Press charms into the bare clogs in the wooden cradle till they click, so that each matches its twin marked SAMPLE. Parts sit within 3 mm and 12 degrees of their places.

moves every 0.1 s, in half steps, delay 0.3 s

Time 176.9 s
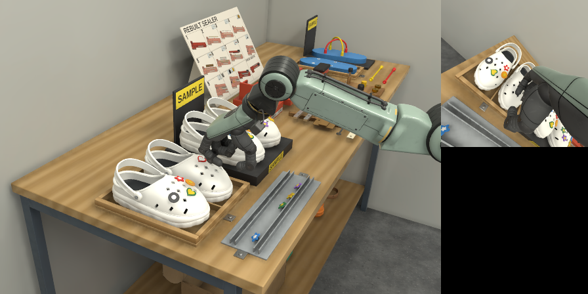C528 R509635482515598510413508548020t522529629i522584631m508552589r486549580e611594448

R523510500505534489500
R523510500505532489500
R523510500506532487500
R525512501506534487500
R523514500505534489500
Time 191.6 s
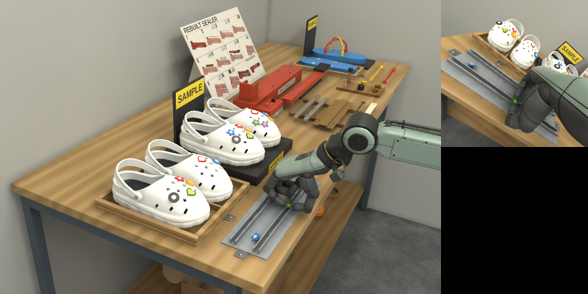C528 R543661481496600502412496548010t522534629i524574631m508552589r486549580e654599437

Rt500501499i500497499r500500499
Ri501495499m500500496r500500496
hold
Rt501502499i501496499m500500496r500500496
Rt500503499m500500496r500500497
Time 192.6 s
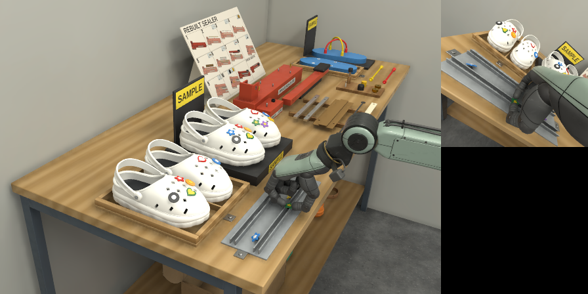C528 R543661481496600502412496548005t522537628i525570631m508553582r486549574e654599437

R500492500
R500494500
hold
Rm500500501r500500501
hold
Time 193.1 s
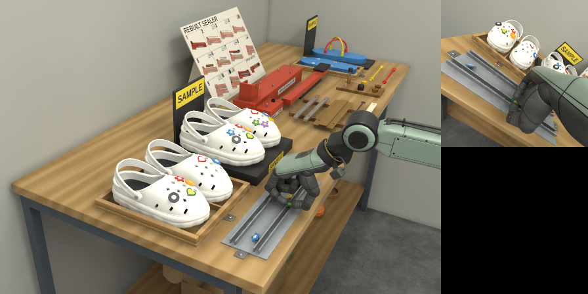C528 R543660481496600502412496548004t522538628i524570631m508553580r486550572e654599437

R500498500
R498492499
R494486500
R485476502502502501500
R472468502504506501500
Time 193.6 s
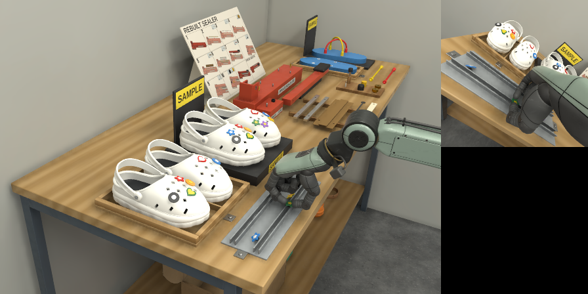C528 R543659481496600502412496548004t522538628i524569631m508553581r486550572e654599437

R457460504508510502500
R446456505512514501500
R432456505516520503500
R419460506520524504500
R412464508521526506500
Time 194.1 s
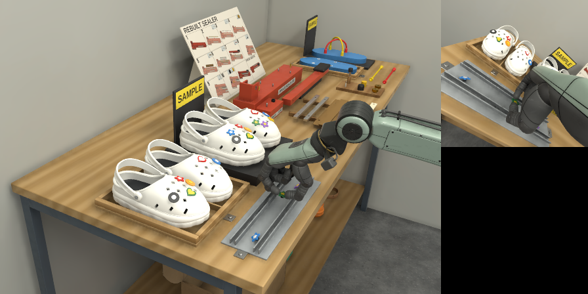C528 R537652482495600506415493552004t522538628i524569631m508553581r486550572e649599439

R410470509523528507500
R412478510522528504500
R414484510519526506500t501503499r500500499
R426490512517520505500m500500499
R440496512513516504500
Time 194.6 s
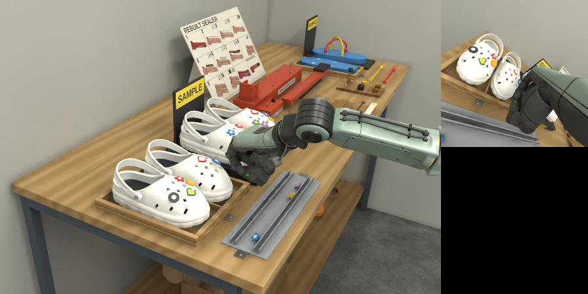C528 R515641485495597525430479568004t522538628i524569631m508553581r486550572e628598443

R457500510510512503500
R472502509506506502500
R486502504504502501500t500502499
Rm500500501
Rr500500501
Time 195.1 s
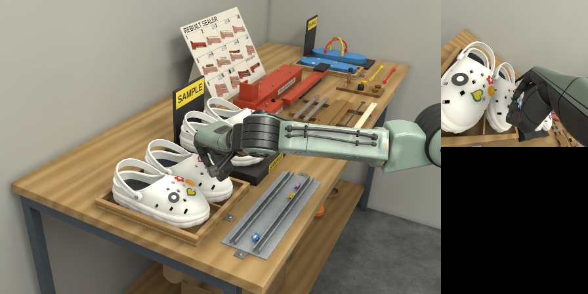C528 R496639489498592540444466576004t523538629i524569631m508553580r486550572e604592443

hold
hold
hold
hold
R488508499501498496500
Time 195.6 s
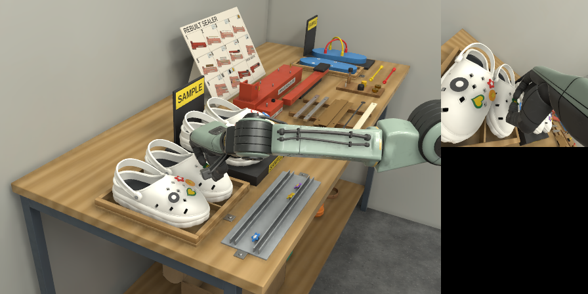C528 R494639489498591541445464576004t523538629i524569631m508552581r486550572e602591443

R478516496504496493500
R482514497
R493510502501498498500
R499504504
R501504502500500500500
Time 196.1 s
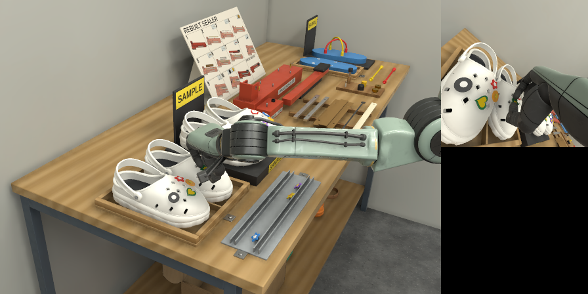C528 R492641489500590543443465574004t523538629i524569631m508552581r486550572e599589443

R499504502
R499504502
R499504502
R501504502
R503504505
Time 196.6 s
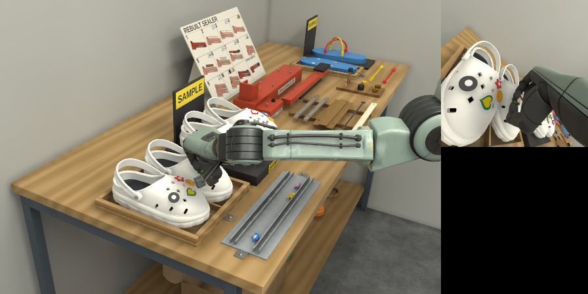C528 R491643490500590543442465574004t523538629i524569631m508552581r486550572e597589443

R505502506
hold
hold
hold
Rt500501500i500499500
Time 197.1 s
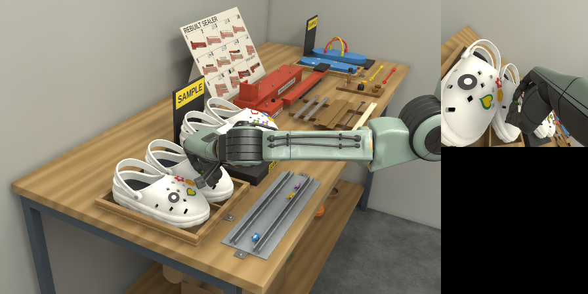C528 R492644491500590543442465574004t523538628i524569630m508552581r486550572e598589443

Rt501500500i500499500
Rt500499500i500501500
hold
Rt500498500i500502500
Rt500498500i500502500
Rt500495500i499505500
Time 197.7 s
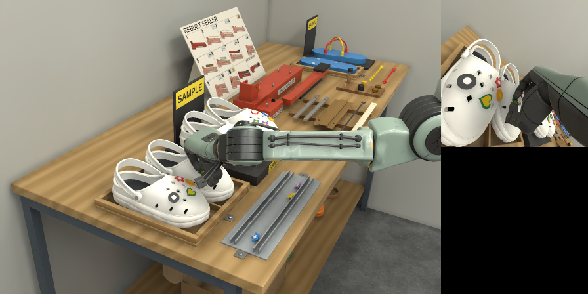C528 R492643491500590543442465574004t523537629i524569631m508552581r486550572e598589443

Rt500492501i499510500m500500504r500499503
Rt499491501i498512500m500500506r500499505
Rt500495500m499500506r500499506
Rt500499500m499500504
Rt500502500i500502500
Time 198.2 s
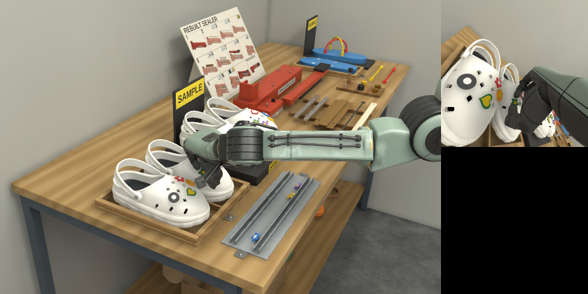C528 R492643491500590543442465574013t523532629i524575631m508552582r486549573e598589443

Rr500500501
Ri500501500m500500501
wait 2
R501492496
R505486491498500499500
R513490485488498505500
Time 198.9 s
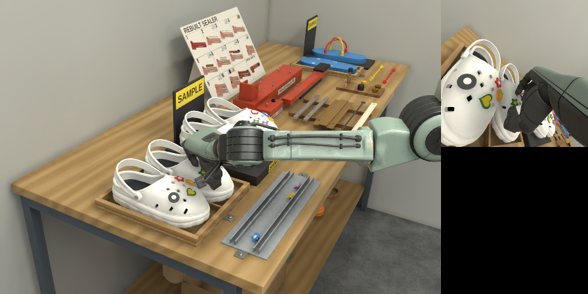C528 R492643491500590543442465574021t522528629i523584630m508552589r486548579e598589443

R523500480478494510500
R527510479474492511500i500499500
R526512483476494512500
R515512492486496506500
R504516501
